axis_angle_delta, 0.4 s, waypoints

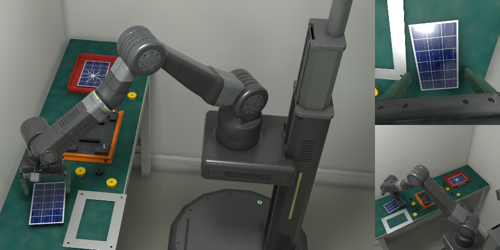R 619 291 54, 0 0 -100, 98 18 0, 110. Base. Camera 167 1401 1376, 3 -74 -68, -100 -8 4

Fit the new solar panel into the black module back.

position: 0.0 0.2 -2.9; rotation: -0.25 -0.96 -0.09 0.2
base: 0.0 0.0 0.0
